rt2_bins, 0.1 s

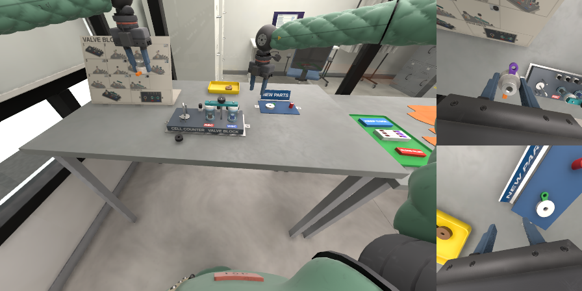R 816 -329 923, 1 0 -100, -87 -50 0, 56. L 795 169 1053, 0 0 -100, -25 -97 0, 41. Camera 144 -15 1227, 71 -12 -69, -17 -99 0

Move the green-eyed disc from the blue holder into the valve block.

0 113 119 126 128 127 127 125 128 128 128 128 128 128 178
